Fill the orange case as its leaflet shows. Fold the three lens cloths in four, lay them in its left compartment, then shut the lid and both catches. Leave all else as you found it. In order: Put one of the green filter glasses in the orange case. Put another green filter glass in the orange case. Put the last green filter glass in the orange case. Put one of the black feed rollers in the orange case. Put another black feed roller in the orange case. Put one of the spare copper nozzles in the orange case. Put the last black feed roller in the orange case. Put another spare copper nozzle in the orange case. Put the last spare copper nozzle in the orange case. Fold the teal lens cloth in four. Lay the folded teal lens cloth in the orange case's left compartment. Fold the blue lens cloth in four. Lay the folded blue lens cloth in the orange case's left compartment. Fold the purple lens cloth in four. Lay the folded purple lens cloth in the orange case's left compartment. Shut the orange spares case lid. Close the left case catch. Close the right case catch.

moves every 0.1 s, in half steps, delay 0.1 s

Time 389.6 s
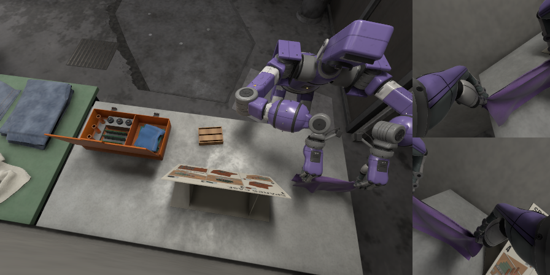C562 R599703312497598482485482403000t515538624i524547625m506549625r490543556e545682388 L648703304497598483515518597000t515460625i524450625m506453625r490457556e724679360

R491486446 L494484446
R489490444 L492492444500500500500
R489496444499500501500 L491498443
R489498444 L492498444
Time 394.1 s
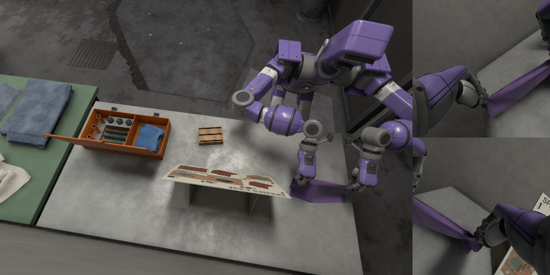C562 R600716314496597476485476404000t515538624i524547625m506549625r490543556e542689390 L649716306496597476515525596000t515460625i524451625m506453625r490457556e727686361

hold
hold
hold
R499498501 L503500503e501494501
R498496507 L503500506e506492503
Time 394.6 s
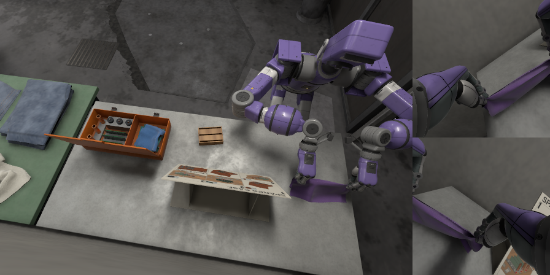C562 R600716314496597476485476404000t515538624i524547625m506549625r490543556e542689390 L649716307496597476515524596000t515460625i524451625m506453625r490457556e728686361

R501492513 L505498512
R501490516 L505496514
R499490517 L506496516
R499490517 L506496516
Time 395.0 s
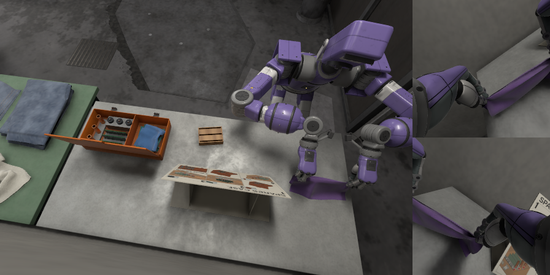C562 R600714317496597476485476404000t515538624i524547625m506549625r490543556e541689390 L649715309496597476515524596000t515460625i524450625m506453625r490457556e729685361

R499492514500502500500 L505498514
R498494510 L505498509
hold
hold
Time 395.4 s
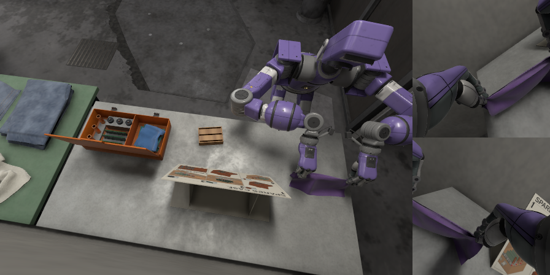C562 R601713320496597476484476404000t515538624i524547625m506549625r490543556e541688391 L650715312496597476515524596000t515460625i524450625m506453625r490457556e730685362

hold
R497498500
R497498500500496500500
R497498500500492500500 L503500500500502497500
R496496501500484500500 L503498500500506497500
R494494500499478501500 L501498499500508500500
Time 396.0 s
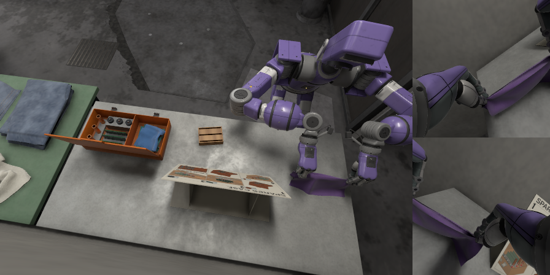C562 R601713320498597476488476404000t515538624i524547625m506549625r490543556e540688392 L650715312496597476517524596000t515460625i524450625m506453625r490457556e730685362

R496494498499472501500 L501498499500508500500
R496496498500470500500 L503500500500510500500
R496494498500470500500 L504500499500510500500
R497492500500472500500 L504500499499510499500
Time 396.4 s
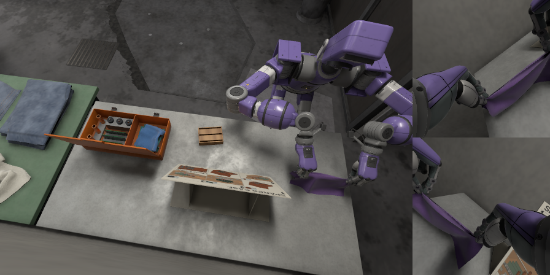C562 R601712320502597476507475403000t515538624i525547625m506549625r490543556e536689396 L650714312494597476523524594000t515460625i524450625m506453625r490457556e731686363

R494494500500470500500 L503498497500510497500
R494494500500470500500 L501498499501510499500
R494494500500474500500 L503500500500508500500
R496494498500480500500 L504500499500506500500
